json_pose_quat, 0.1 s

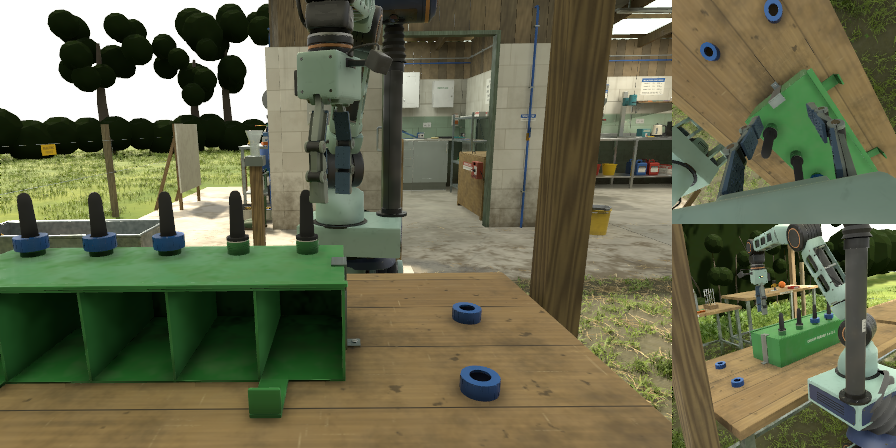R 550 69 265, 0 0 -100, 97 -25 0, 78. Base. Camera 1193 180 350, -96 -16 -21, -16 99 -1
{"arm": {"position": [0.550, 0.069, 0.265], "rotation": [0.001, 0.789, 0.614, -0.003], "gripper": 0.078}, "base": [0.000, 0.000, 0.000]}

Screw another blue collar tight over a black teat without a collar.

{"arm": {"position": [0.570, 0.126, 0.229], "rotation": [0.000, 0.671, 0.742, 0.003]}}
